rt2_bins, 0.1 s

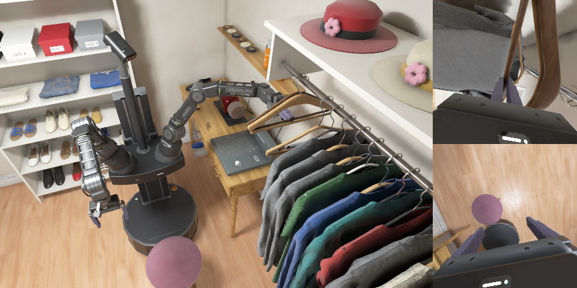R 549 -197 1068, 0 0 -100, 0 -100 0, 110. L 524 653 1389, 100 1 3, -3 0 100, 10. Camera 1325 21 2142, -69 24 -68, 34 94 -1

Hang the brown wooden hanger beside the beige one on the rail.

0 128 128 128 128 128 128 0 128 128 128 128 128 128 254
